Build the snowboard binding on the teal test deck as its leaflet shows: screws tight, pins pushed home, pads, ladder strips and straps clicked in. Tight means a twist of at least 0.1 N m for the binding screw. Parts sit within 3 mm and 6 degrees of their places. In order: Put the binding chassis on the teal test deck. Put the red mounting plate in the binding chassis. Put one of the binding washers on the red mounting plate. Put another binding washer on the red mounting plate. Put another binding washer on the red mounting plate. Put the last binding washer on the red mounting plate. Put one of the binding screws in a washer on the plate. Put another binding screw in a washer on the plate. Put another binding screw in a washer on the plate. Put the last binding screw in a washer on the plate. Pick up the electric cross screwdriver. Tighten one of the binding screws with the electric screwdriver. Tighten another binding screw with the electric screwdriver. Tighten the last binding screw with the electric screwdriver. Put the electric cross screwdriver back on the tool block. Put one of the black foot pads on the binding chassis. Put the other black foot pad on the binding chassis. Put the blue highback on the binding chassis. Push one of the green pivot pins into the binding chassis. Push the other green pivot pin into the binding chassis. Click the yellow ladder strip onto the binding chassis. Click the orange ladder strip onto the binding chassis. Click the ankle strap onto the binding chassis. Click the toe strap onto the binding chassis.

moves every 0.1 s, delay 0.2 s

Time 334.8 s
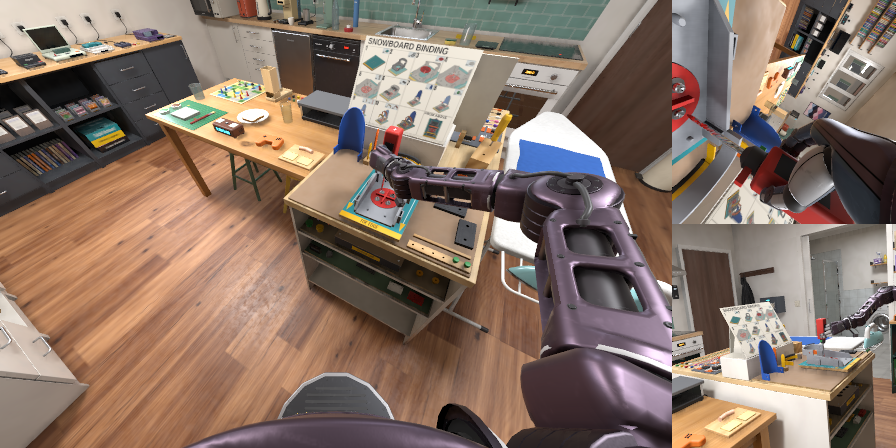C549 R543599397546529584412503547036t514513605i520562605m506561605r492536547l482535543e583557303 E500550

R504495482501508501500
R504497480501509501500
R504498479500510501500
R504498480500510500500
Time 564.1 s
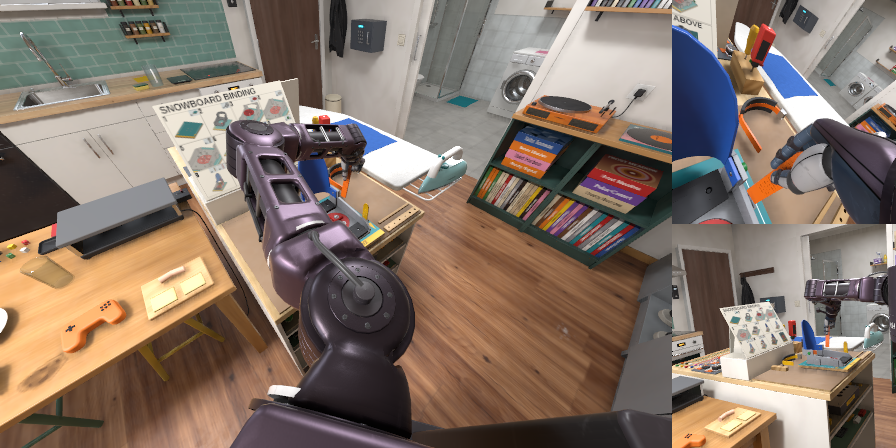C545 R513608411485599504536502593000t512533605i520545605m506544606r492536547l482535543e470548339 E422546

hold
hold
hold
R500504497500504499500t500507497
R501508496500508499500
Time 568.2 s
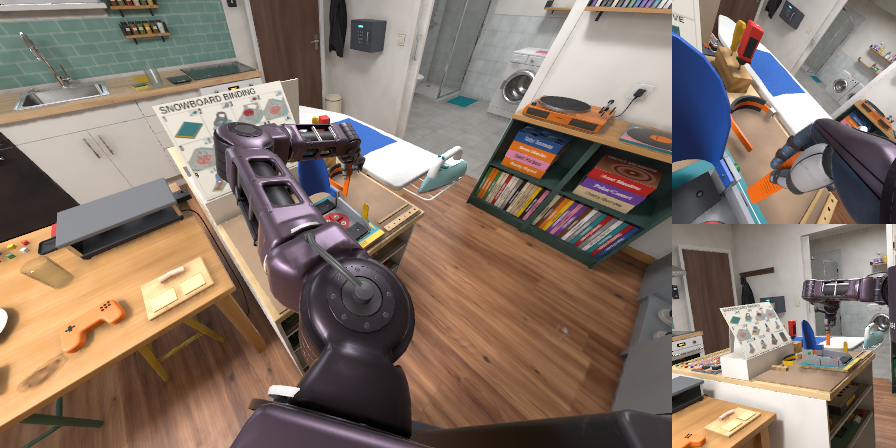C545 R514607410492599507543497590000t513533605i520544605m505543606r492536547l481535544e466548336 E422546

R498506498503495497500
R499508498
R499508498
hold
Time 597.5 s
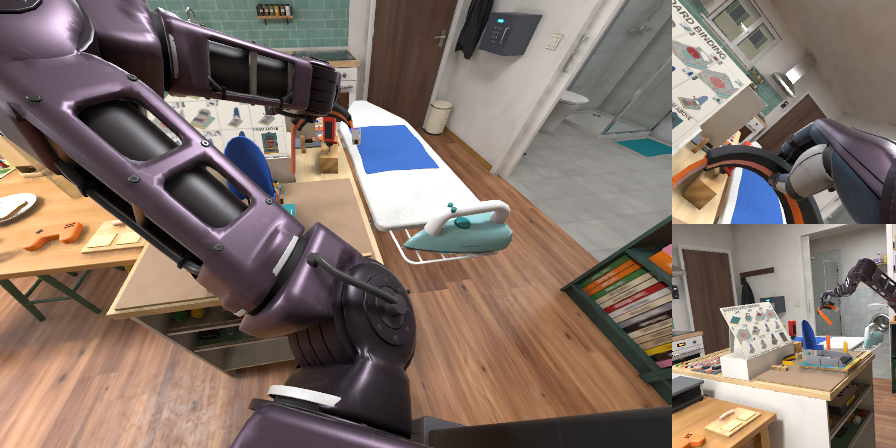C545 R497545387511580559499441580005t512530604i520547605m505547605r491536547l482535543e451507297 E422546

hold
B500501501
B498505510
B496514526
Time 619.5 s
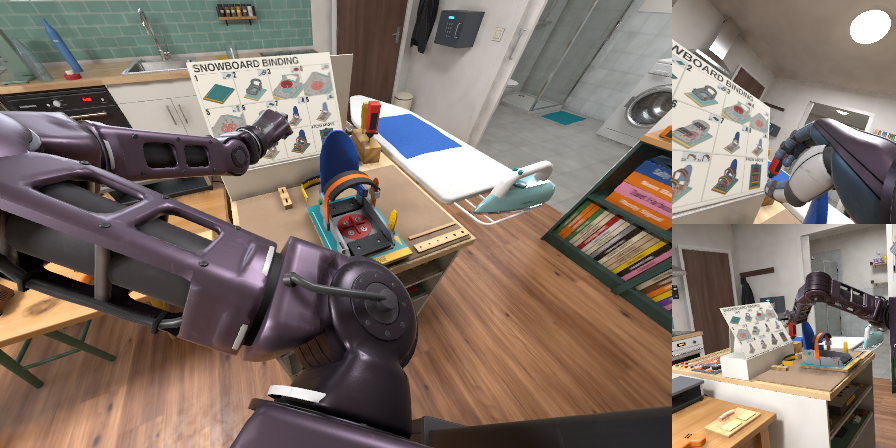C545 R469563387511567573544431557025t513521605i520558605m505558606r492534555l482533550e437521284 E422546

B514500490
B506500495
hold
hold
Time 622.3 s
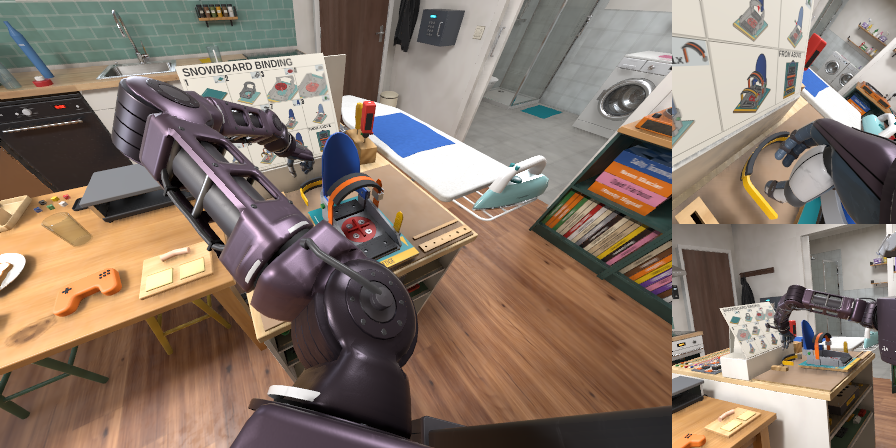C545 R477600402492599507579502561025t513521605i520558605m505558606r492534555l482533550e452529320 E422546

R500508500497512496500
R500504499498507498500
hold
hold
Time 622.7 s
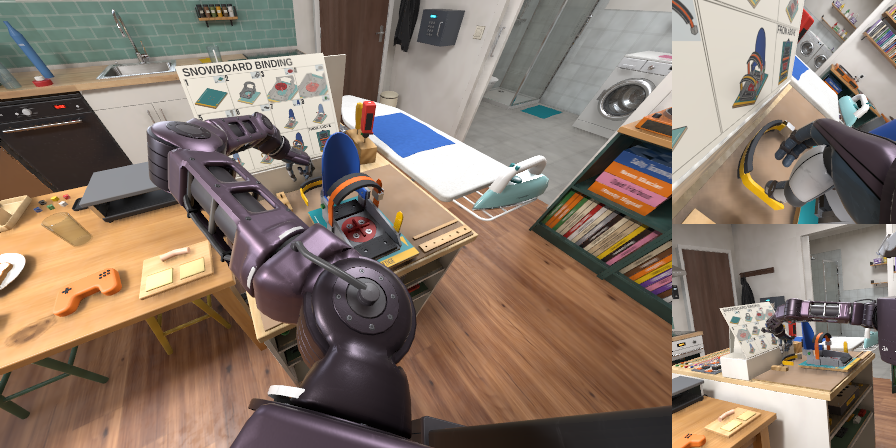C545 R477604402500600502590500544025t513521605i520558605m505558606r492534555l482533550e451542323 E422546

R501506499
R500515499
R500520498
R499521498
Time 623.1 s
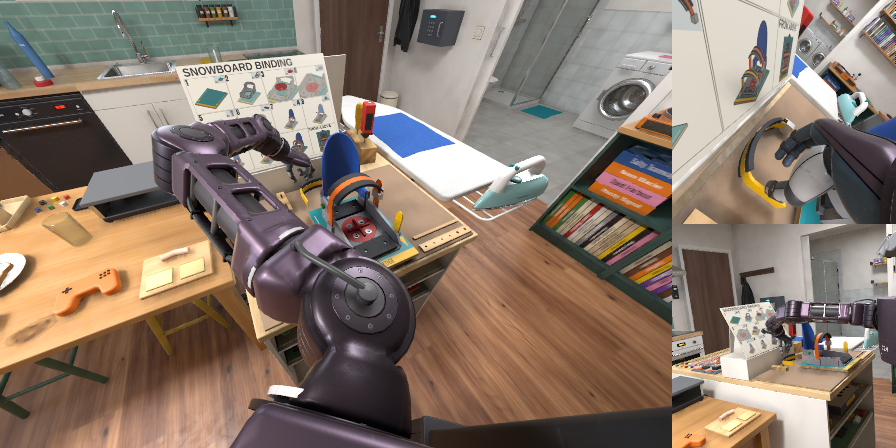C545 R477606402500600502590500543025t513521605i520558605m505558606r492534555l482533550e452544324 E422546

R500519498
R500516498
R500514499
R500513499
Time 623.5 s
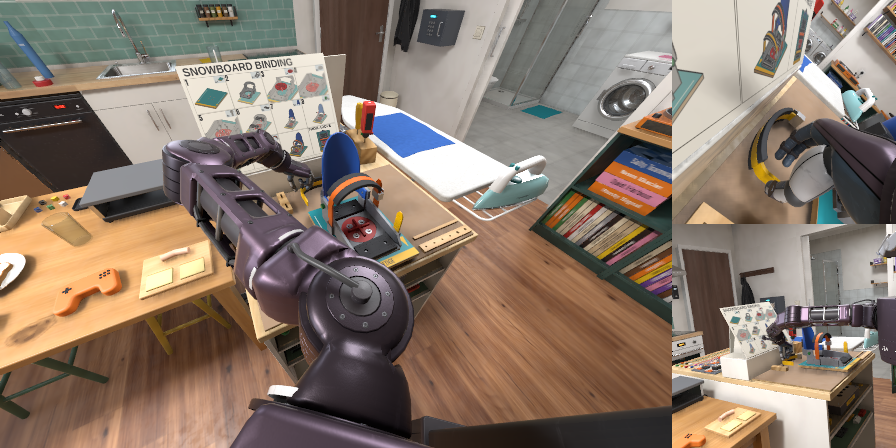C545 R476615402499600502590500543025t513521605i520558605m505558606r492534555l482533550e452549325 E422546

R501507499
hold
hold
Rt500506500i500496501m500494500
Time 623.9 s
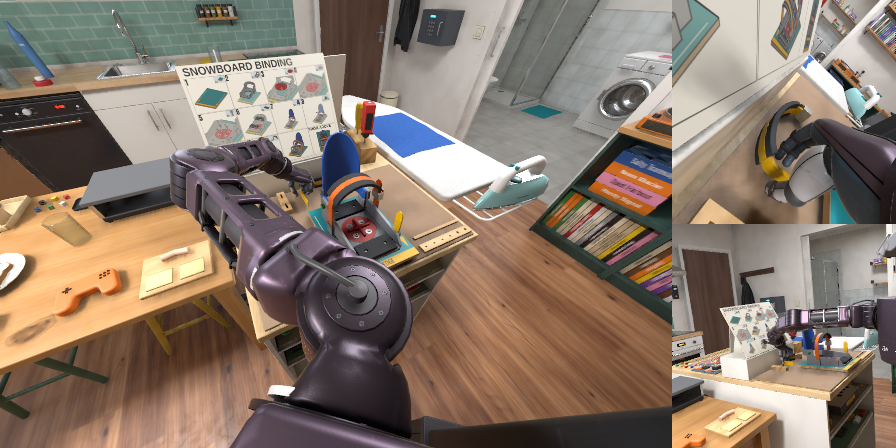C545 R476619402499600502590500543025t513521605i520558605m505558606r492534555l482533550e452553325 E422546

hold
Rt500506500i500495500m500494500
Rt500505500i500493500m500494500
Rt500505500i500493500m500494500
Rt500505500i500494500m500494500
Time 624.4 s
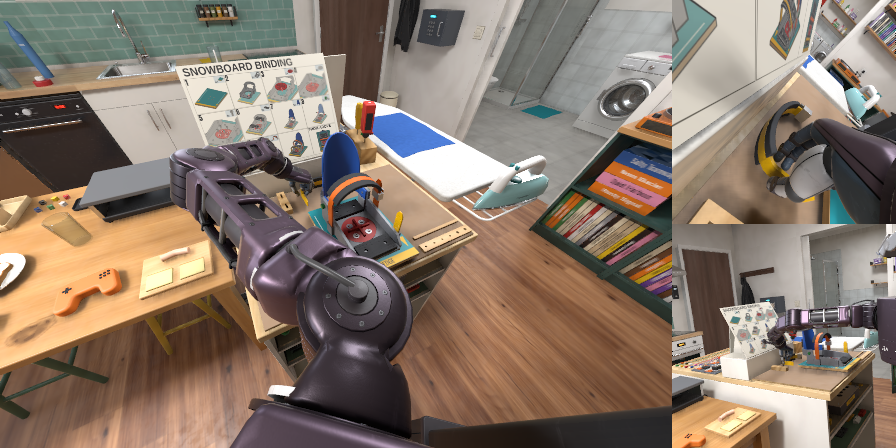C545 R476619402499600502590500543015t513526605i520554606m505553606r492534555l482533550e452553325 E422546

Rt500505499i500493499m500494499
Rt500506499i500493499m500494499
Ri500497499m500498499
Rt501512496i499495498m499495497r500500498l500500499
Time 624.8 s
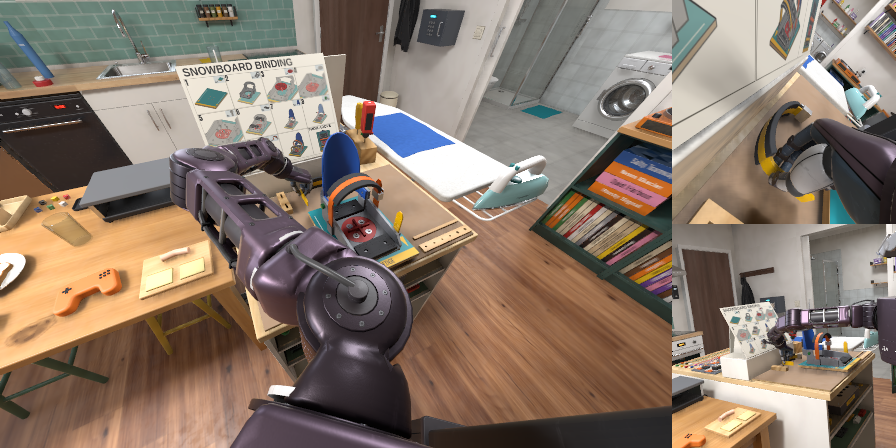C545 R476619402499600502590500543003t513531605i520547606m505546606r492534555l482533550e452553325 E422546

Rt502518492i498493496m499493495l500500498
Rt502519492i498492496m499492495r500500497l501500498
Rt502519492i497491496m499491495l501500498
R500498499i497490496r500500498l501501498
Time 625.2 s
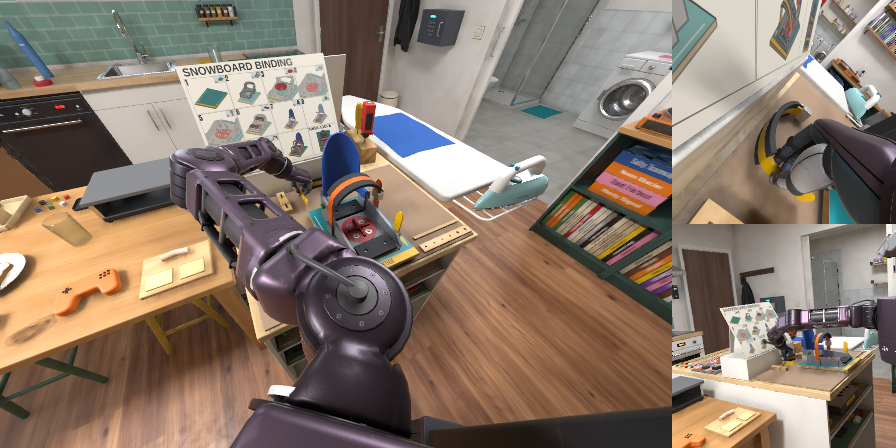C545 R476619402499600502590500543000t513533604i520545605m505545605r492534553l482533548e452553325 E422546

R500492499t502519492r500500498
R500485498r500500498l500500498
R501480498
R501477498r500500498l500500498
R501478499
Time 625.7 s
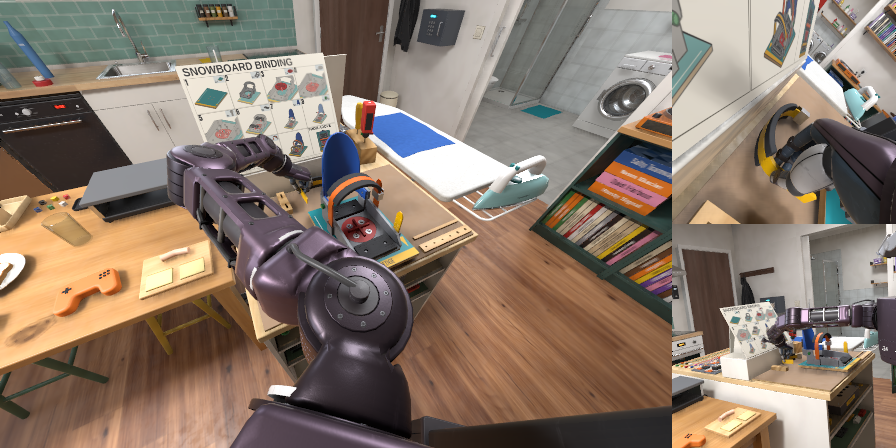C545 R476616402499600502590500543000t513533604i519545605m504545605r492534551l482534546e452551325 E422546

R501481499
R500489499m500490495r500501498l500501499
R501495499500500500500
hold
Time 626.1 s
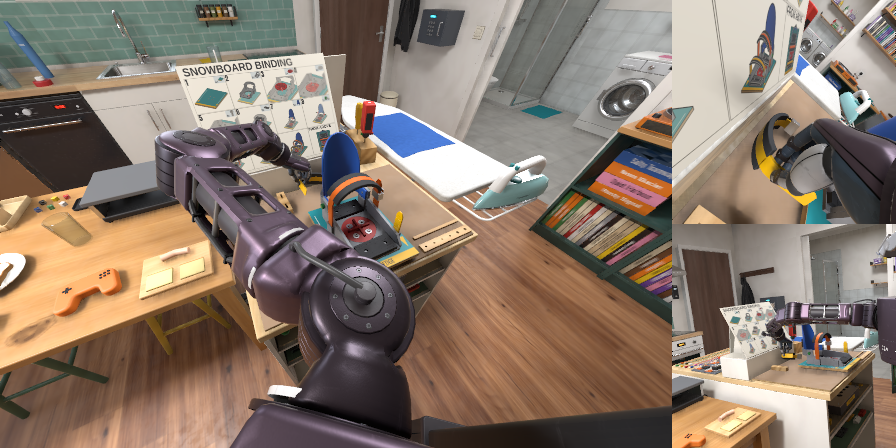C545 R476608402499600502590500543000t513533604i519546606m504545605r492534549l482534544e452545324 E422546

hold
R500493498t502521491i498487495m499488494r500501499l500500499
R500485498t502523489i497486494m499487493
R500481498
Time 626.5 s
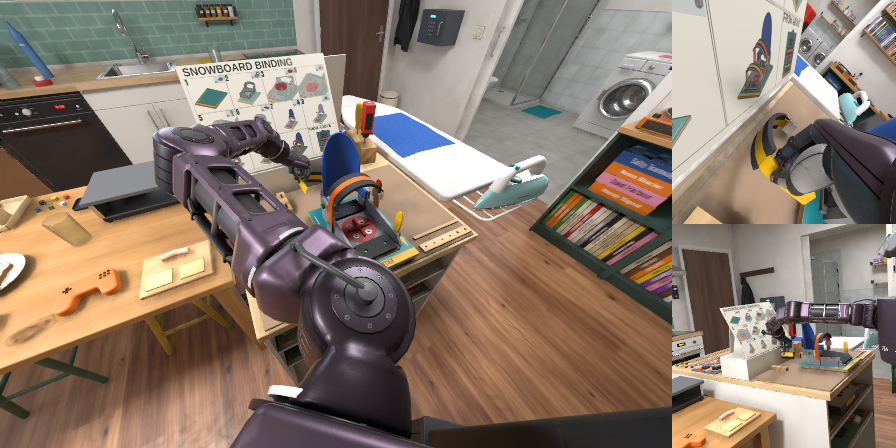C545 R476607402499600501590500543000t513534604i519546606m506545606r492535548l482535543e452544324 E422546

R501480499m498485492r499501500
R501481499t504522489i499485493
R501484499
R501489499
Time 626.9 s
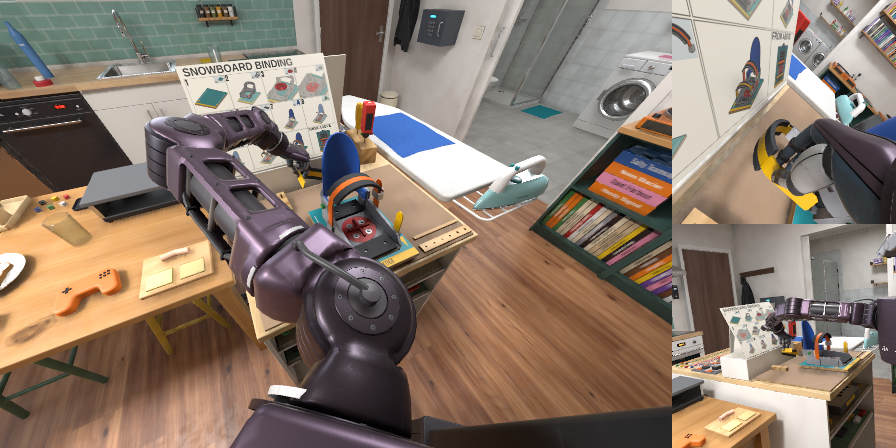C545 R476600402499600502590500543000t512534604i517547606m501544605r492536547l482535543e452540323 E422546

hold
R500499498t503525488i493490495m499486491
hold
hold
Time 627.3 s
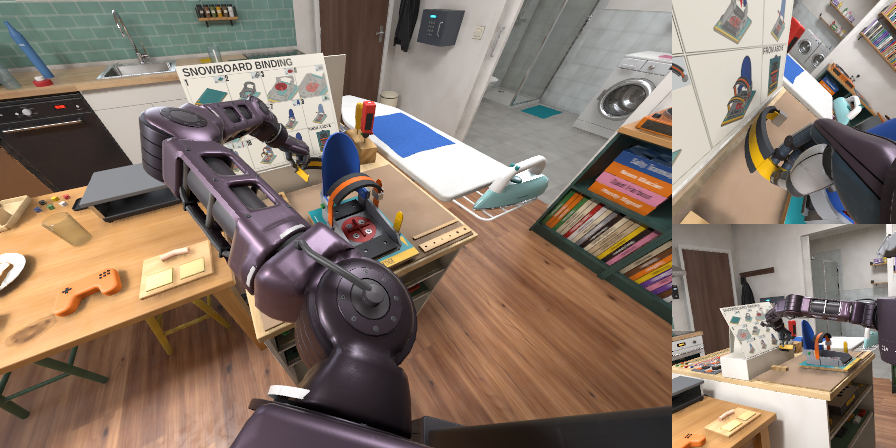C545 R476595402499600501590500543000t512533604i524543605m505545606r491536547l482535543e452538323 E422546

R501495497t504523489i498487494
R502491495
R503486493
R504484492
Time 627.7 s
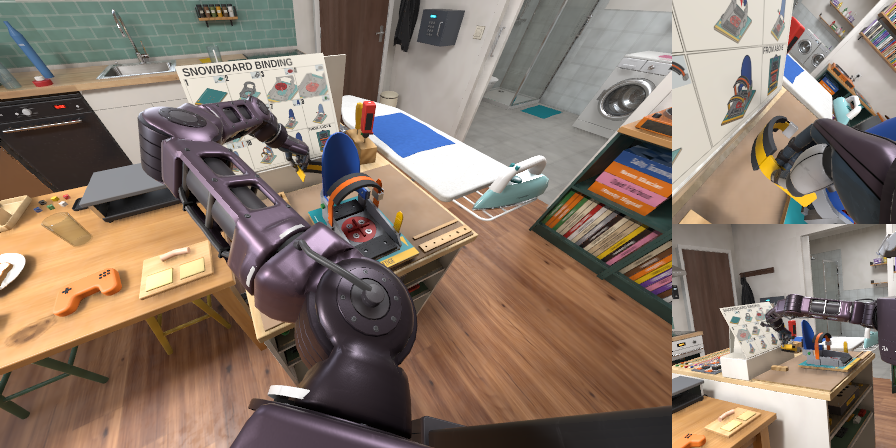C545 R476595401499600501590500543000t513534604i518546605m506545606r491536547l482535543e452537322 E422546

R504486493
R503489494
hold
R501497498
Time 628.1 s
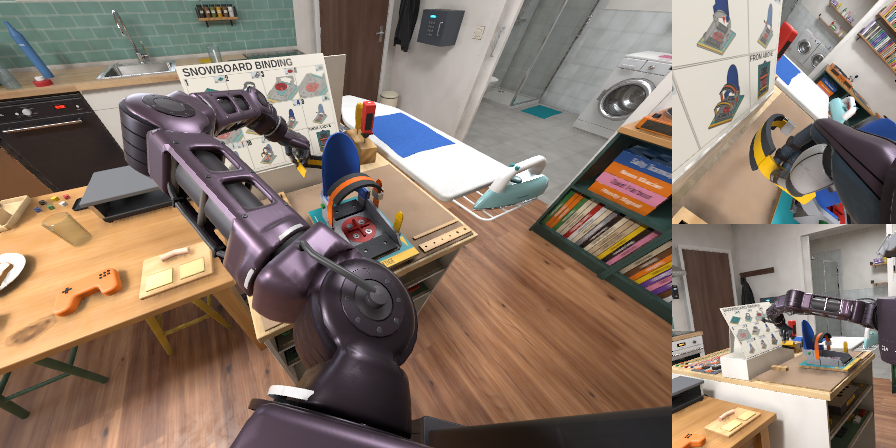C545 R478589399499600502590500543000t513534604i521545605m506545606r491536547l482535543e451532320 E422546

hold
hold
B498501503
B492504511
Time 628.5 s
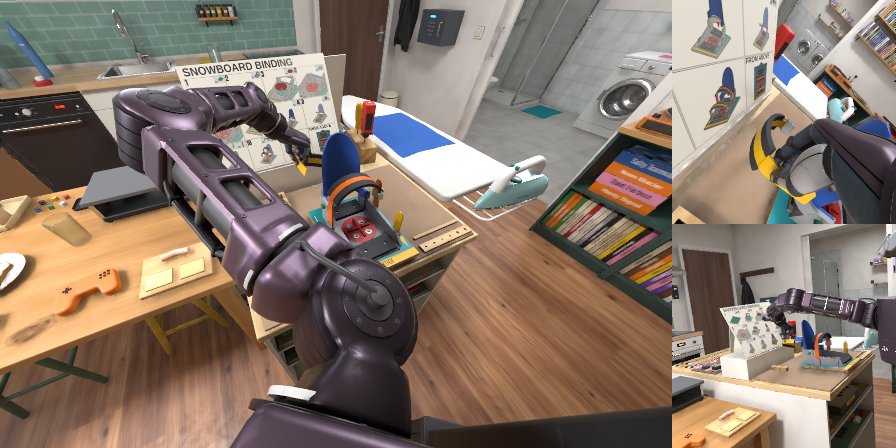C545 R478588398499600501590500543000t513534604i521545605m506545606r491536547l482535543e451532319 E422546

B484507522
B475511533
B468514543
B460517554
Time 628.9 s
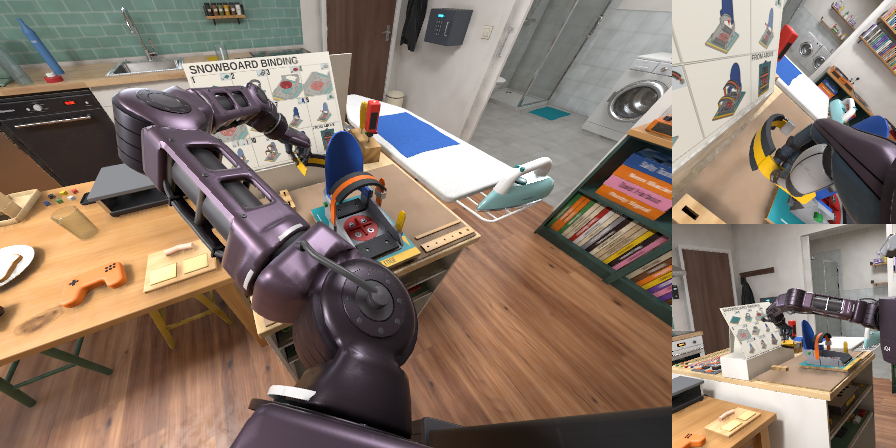C545 R478588398499600501590500543000t513534604i521545605m506545606r491536547l482535543e452531318 E422546

B455519561
B449521568
B446522572
B444522575
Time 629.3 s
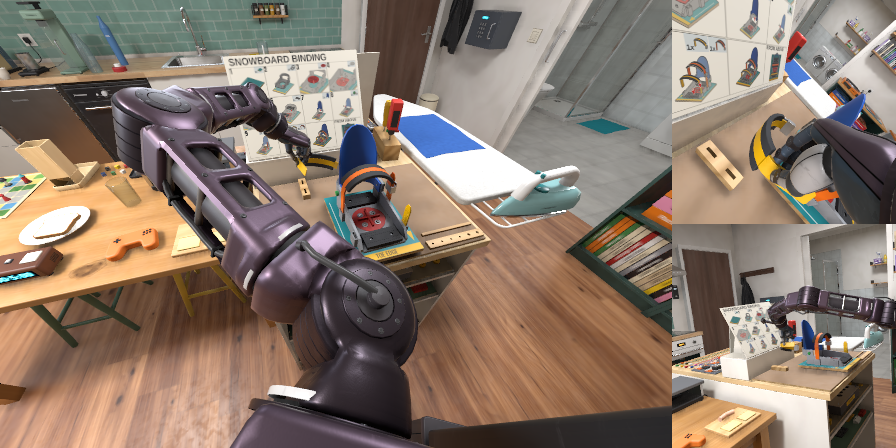C545 R478588398499600501590500543000t513534604i521545605m506545606r491536547l482535543e451531319 E422546

B443522577
B443522576
B446522573
B449521569
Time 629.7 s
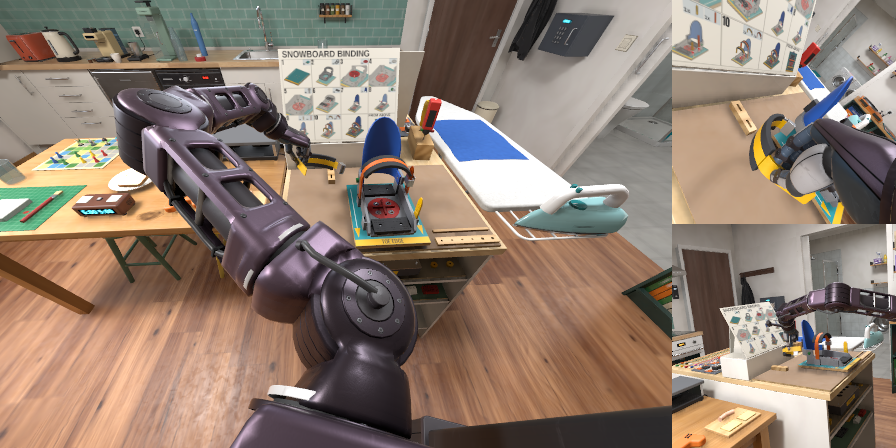C545 R478588399499600502590500543000t513534604i521545605m506545606r491536547l482535543e451532320 E422546

B453519564
B458518557
B466515547
Rt503522490i496485493 B473512537
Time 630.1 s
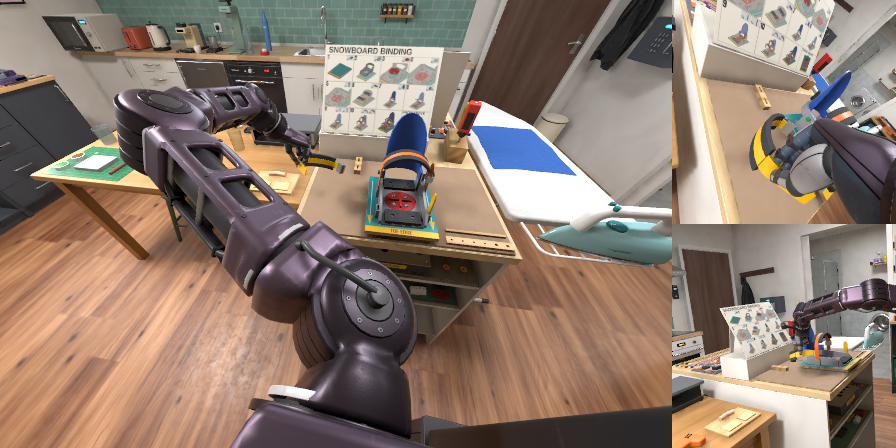C545 R478588399499600502590500543000t513534604i521545605m506545606r491536547l482535543e451532320 E422546

B481508525
B490505514
hold
hold
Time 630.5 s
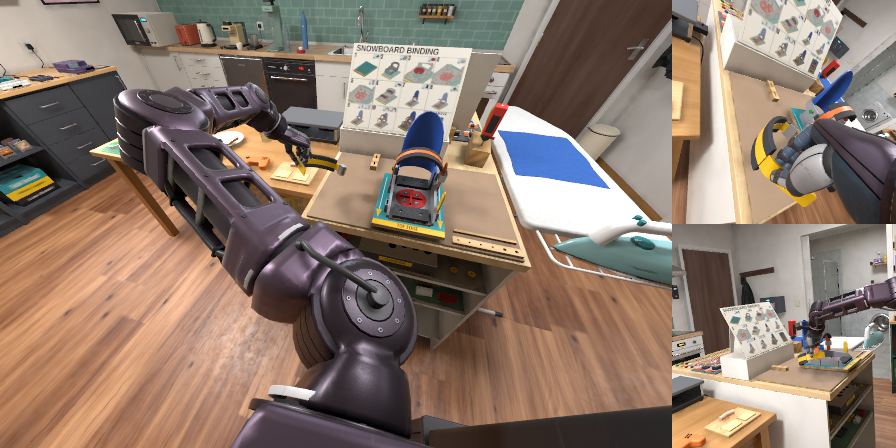C545 R478588399499600502590500543000t513534604i517546605m506544605r491536547l482535543e451532320 E422546

hold
hold
Rt501522490
hold
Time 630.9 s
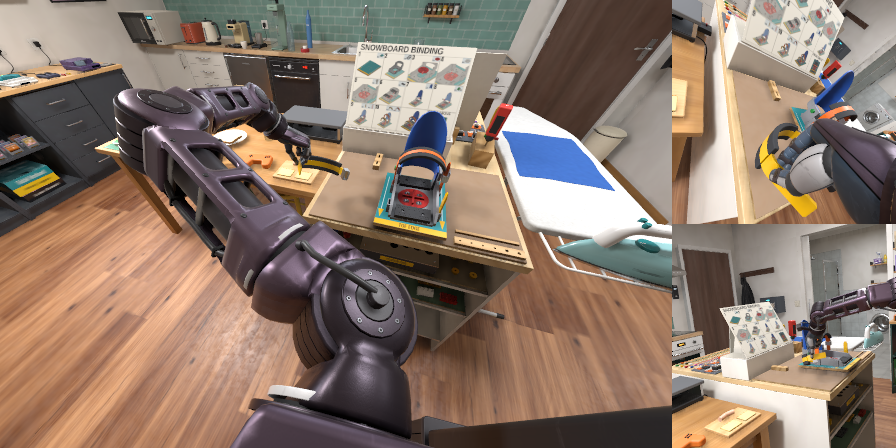C545 R478588398499600501590500543000t514534604i516546605m505543605r491536547l482535543e451532319 E422546

hold
R503499497504503500500
R507499495508507500500t500522490
R509498492512510500500
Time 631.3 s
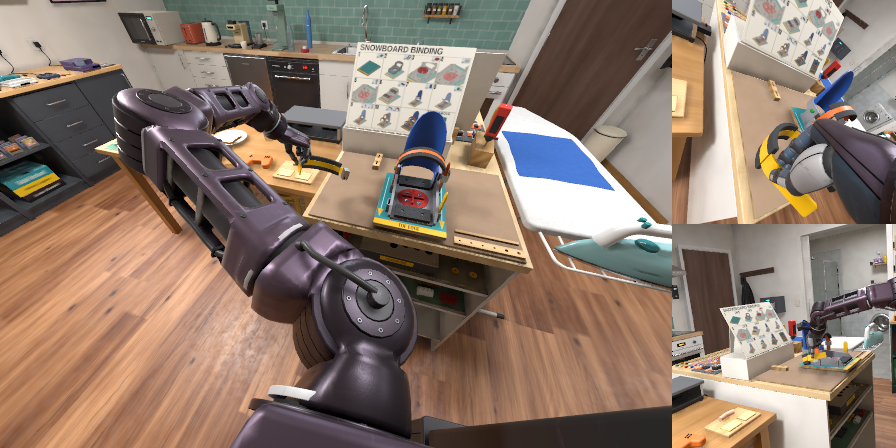C545 R478588398499600501590500543000t514534604i516546605m505543605r491536547l482535543e451532319 E422546

R511498492514511500500
R512499492515511500500t499522490
R513499492516512500500
R514499491516512500500
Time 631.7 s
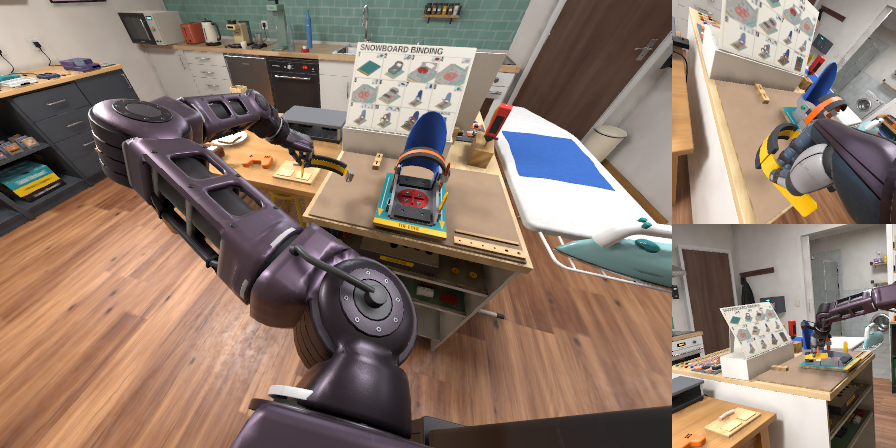C545 R481588397500598517595495531000t514534604i516546605m505543605r491536547l482535543e447534315 E422546

R515499491515512500500
R516499491515512500500
R517499491516511499500t498522490
R519499491516511499500
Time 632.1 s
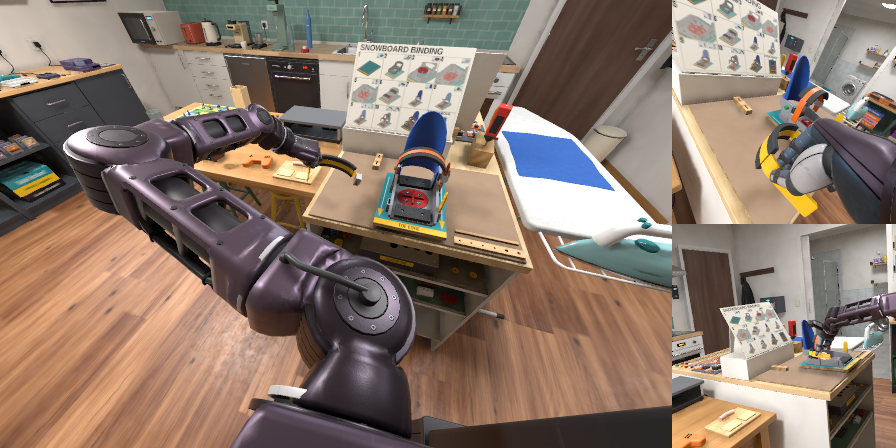C545 R487587394505592539599490512000t514534604i516546605m505543605r491536547l482535543e442539309 E422546

R519499491516511499500
R520499492516511499500
R521499492516511499500t497522490i501484492
R522500491516510499500
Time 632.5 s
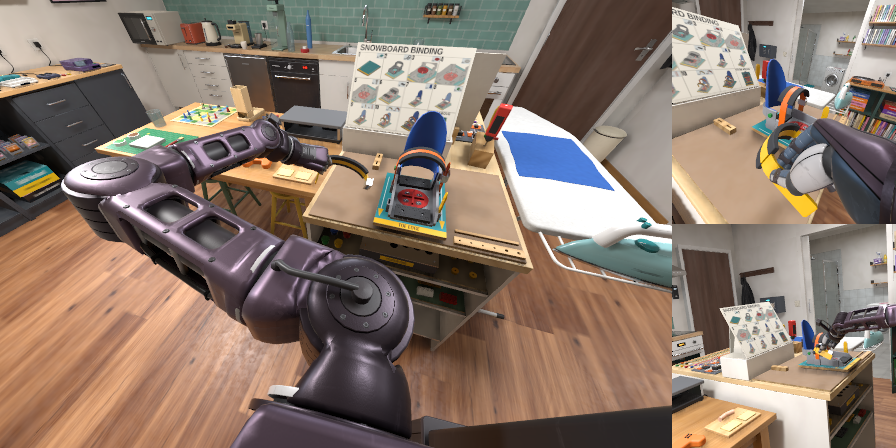C545 R495587392513580558599488493000t513534604i515546605m505543605r491536547l482535543e438547306 E422546

R524500491516510499500
R525499491516510499500i500485493
R526499492517510499500
R527500492517510499500
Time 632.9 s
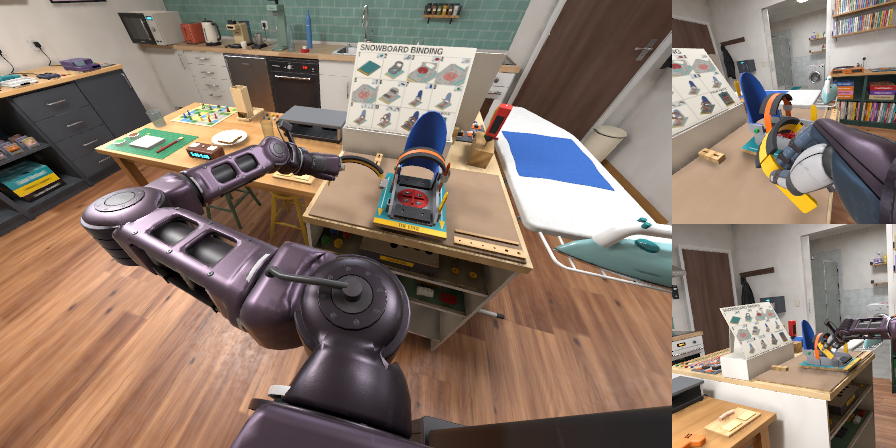C545 R505587389524564573597491476000t513533604i517545605m505543605r491536547l482535543e437557304 E422546

R529500492517510499500t497523489i501484492m499490494
R530499491517510499500
R531499492517509499500t496523489i501485493m499491495
R532499492517509499500i498492497m499489494
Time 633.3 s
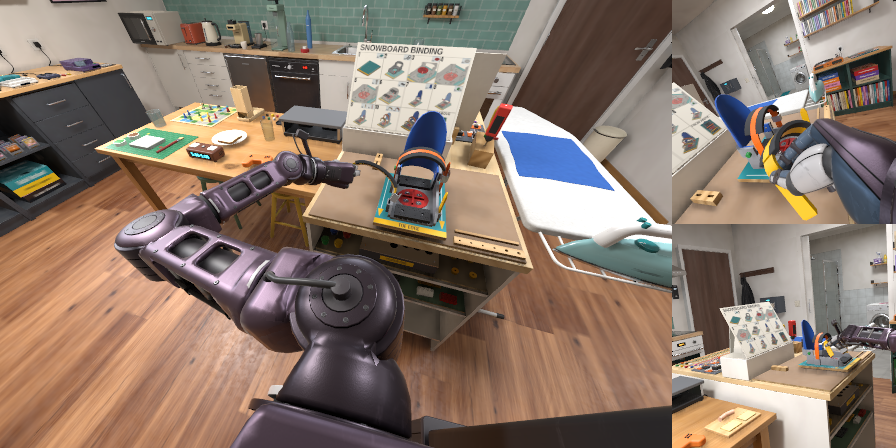C545 R517586386537544582592498460000t513533604i516545605m505542604r491536547l482535543e439569305 E422546

R533499491517509500500
R534499492517508500500t499524489i500488495
R534499492516507499500i499489495
R530500493514506499500i498491496m498488493
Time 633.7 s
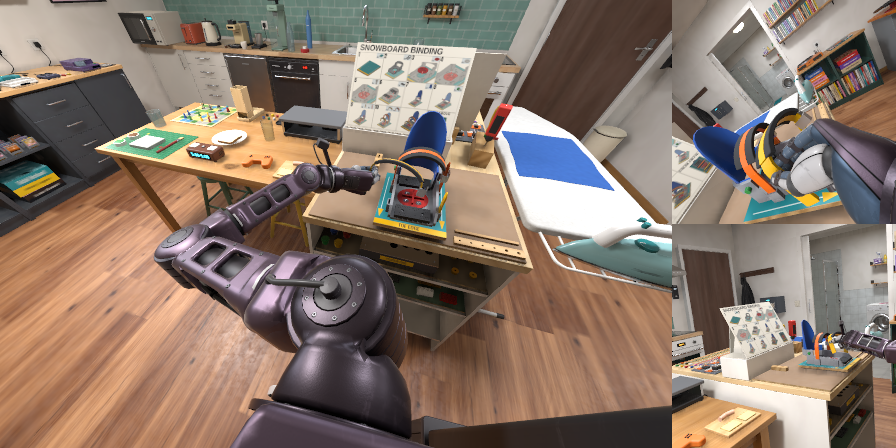C545 R531585383548522585586509449000t511532604i519545605m505544605r491536547l482535543e445580308 E422546

R523502495511505500500
R513506496506503500500t499524489i498493498
R505510498502501500500i498492497m497487492
R501508499
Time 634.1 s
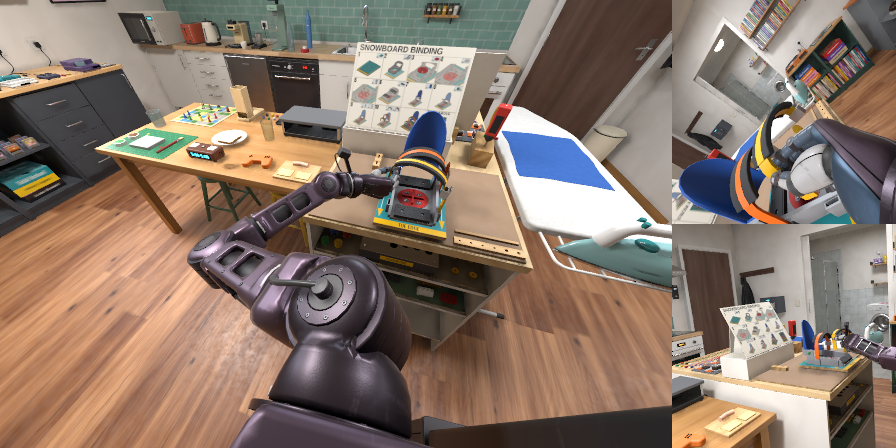C545 R544585381556504583581519444000t511532604i520544605m507544605r491536547l482535543e451588313 E422546

hold
Rt500524489i498490496m499489494
hold
hold
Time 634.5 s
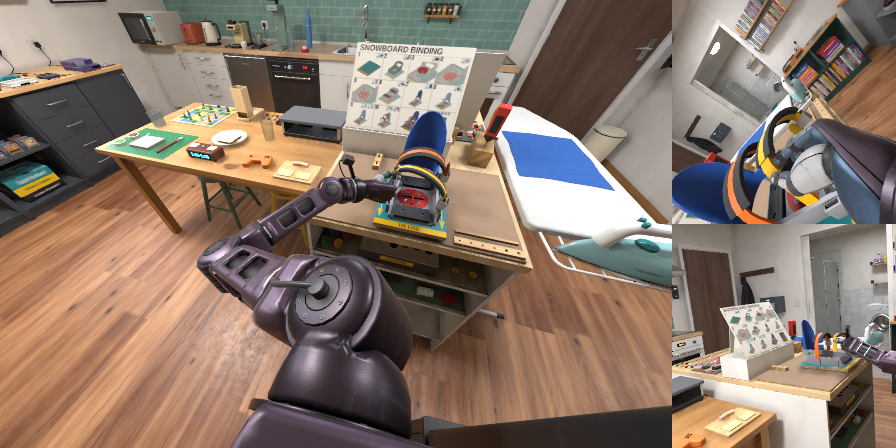C545 R545588380557502582580521444000t511532604i519545606m504543605r491536547l482535543e453591312 E422546

Rm497487493
hold
R499499499
Rm500490494
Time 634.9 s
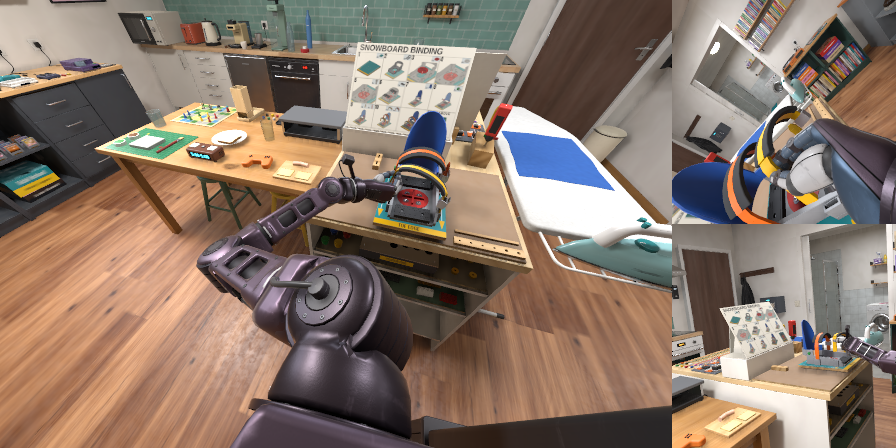C545 R545588381557503582580521444000t512532605i520544606m507543605r491536547l482535543e453591312 E422546

Ri498490495m501491495
hold
hold
R500492498i498491496m498488493
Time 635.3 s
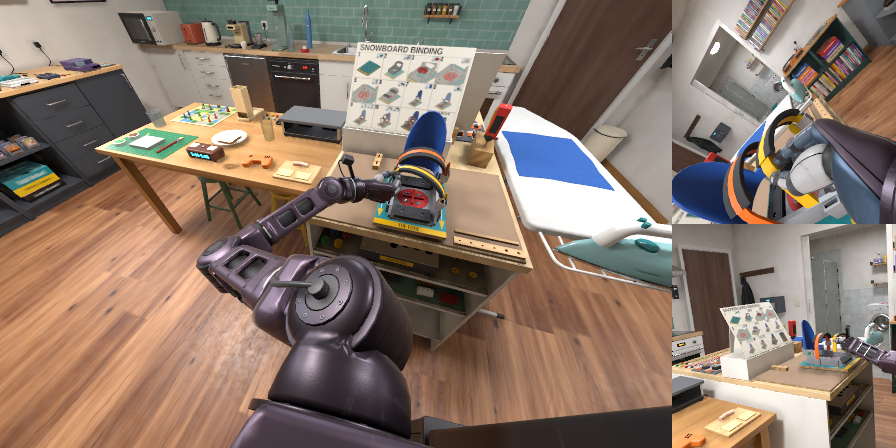C545 R545588381557503582580521444000t512532605i520545606m504543605r491536547l482535543e453591312 E422546

R500484498
R501479499
R501480499501500499500
R501488498501498496500
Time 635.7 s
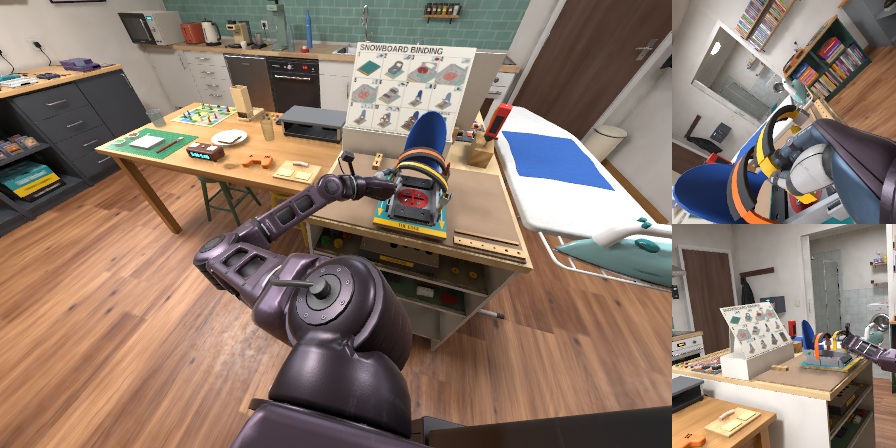C545 R545585380557503582580521444000t512532605i521544605m506543605r491536547l482535543e452588313 E422546

R500497498501496493500
R501505498501495491500
R502510498502494490500
R502512499502494489500
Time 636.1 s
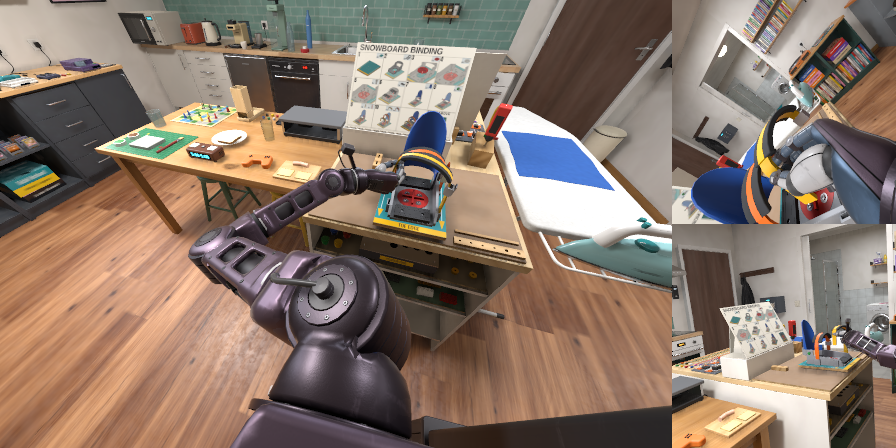C545 R545580380554499584583517447000t512532605i521544605m505543605r491536547l482535543e451587313 E422546

R501511499502494489500
R501511498502494490500t500525488m499489493
R501511498501494490500
R501511499501494491500
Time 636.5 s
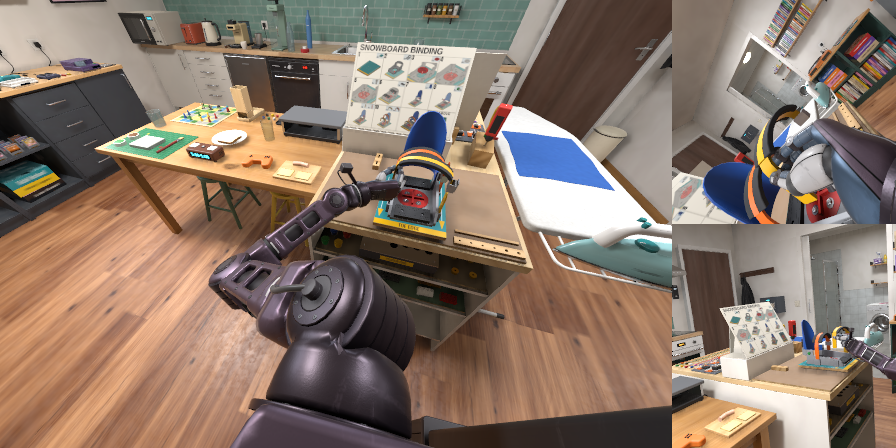C545 R545584380546489588589505454000t512532605i521544605m505543605r491536547l482535543e458601307 E422546

R501510499501495492500t501524489m501491495
R501505499501497495500
hold
Rt500525488m497488493
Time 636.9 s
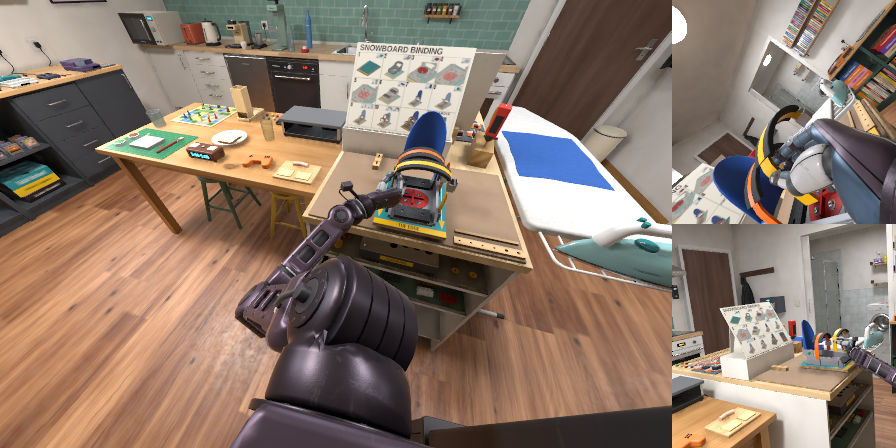C545 R546589380536482591592493462000t512532605i521544605m504543605r491536547l482535543e468615299 E422546

hold
R500500499
R500501499499499502500
R500502499498497504500
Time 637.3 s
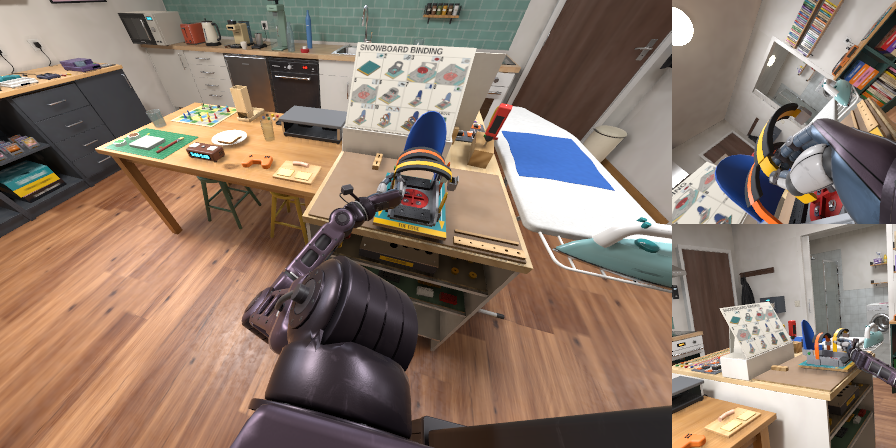C545 R546589380535481592593492463000t513532605i521544605m507543605r491536547l482535543e470616298 E422546

R501502499497497505500
R500502498497497505500
R500502498
hold
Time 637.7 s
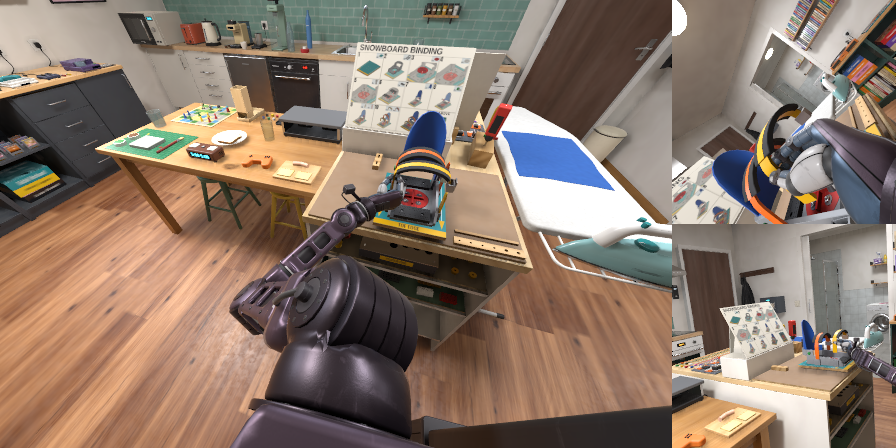C545 R546590381533485593594496466000t513532605i521544605m507543605r491536547l482535543e463609302 E422546

hold
hold
R499501499501500500500t501525488
R499505499
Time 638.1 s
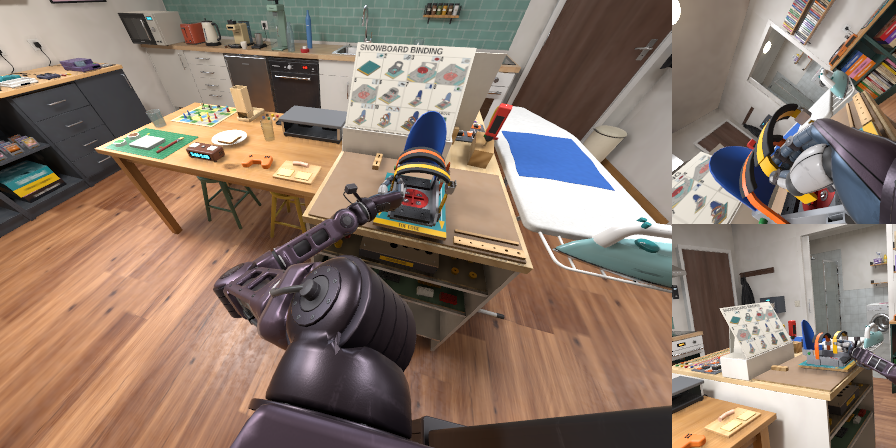C545 R546591380532488594595498468000t513532605i521544605m507543605r491536547l482535543e458603305 E422546

R500508499
R500509499
R499509499
R499509499
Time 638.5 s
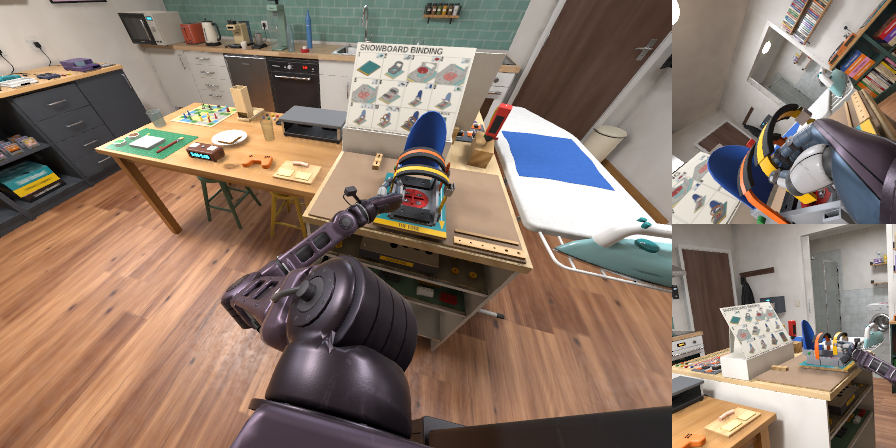C545 R546593380532487594595498468000t513532605i521544605m507543605r491536547l482535543e462609301 E422546

R500509499
R500508499
R500505499
hold
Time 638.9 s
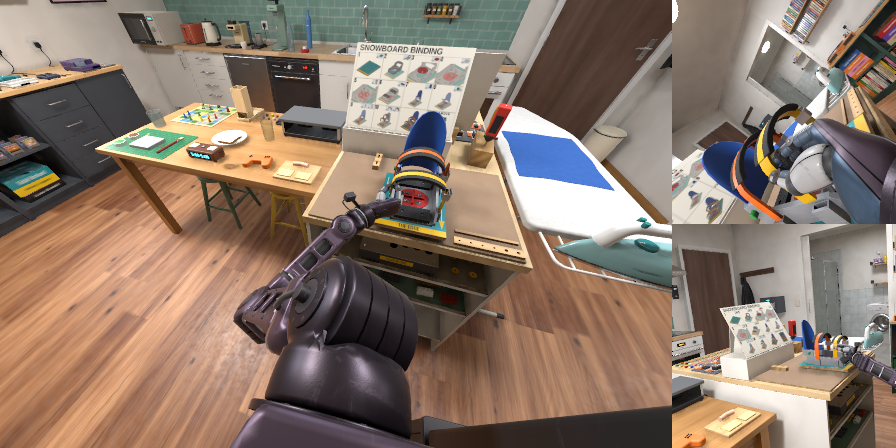C545 R546597380532487594595498468000t513532605i521544605m507543605r491536547l482535543e467615297 E422546

hold
hold
hold
R501500499
